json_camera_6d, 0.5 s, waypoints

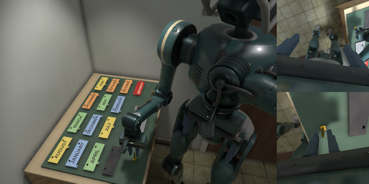R -20 278 912, 3 77 63, -97 -12 19, 21. L 173 127 509, 2 77 64, -71 -44 55, 110. Base. Camera 862, -2 -77 -64
{"right": {"position": [-0.020, 0.278, 0.912], "rotation": [-0.227, 0.621, -0.750, -0.973, -0.120, 0.195], "gripper": 0.021}, "left": {"position": [0.173, 0.127, 0.509], "rotation": [-0.702, 0.461, -0.543, -0.712, -0.438, 0.549], "gripper": 0.110}, "base": [0.000, 0.000, 0.000]}

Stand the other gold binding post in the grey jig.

{"right": {"position": [-0.020, 0.291, 0.923], "rotation": [-0.230, 0.620, -0.750, -0.973, -0.123, 0.196], "gripper": 0.016}, "left": {"position": [0.173, 0.127, 0.509], "rotation": [-0.702, 0.460, -0.543, -0.712, -0.438, 0.549], "gripper": 0.110}, "base": [0.000, 0.000, 0.000]}
